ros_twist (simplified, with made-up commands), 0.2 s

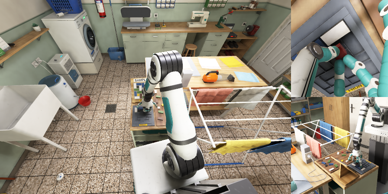R 527 27 52, 0 0 -100, -98 20 0, 12, tips 0 -13 146, 88 -29 145, 8 12 146, -8 12 147, -90 -29 145. Base. Camera 17 169 885, 61 -15 -78, -24 -97 0

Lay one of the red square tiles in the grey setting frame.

twist: {linear: {x: 0.003, y: 0.000, z: -0.014}, angular: {x: 0.00, y: 0.00, z: 0.05}}
gripper: {position: 0.000}
thumb: {thumb_x: 0.000, thumb_y: 0.000, thumb_z: 0.000}
index: {index_x: 0.000, index_y: 0.000, index_z: 0.000}
middle: {middle_x: 0.000, middle_y: 0.000, middle_z: 0.000}
ring: {ring_x: 0.000, ring_y: 0.000, ring_z: 0.000}
little: {little_x: 0.000, little_y: 0.000, little_z: 0.000}
cmd_vel: {linear: {x: 0.000, y: 0.000}, angular: {z: 0.00}}
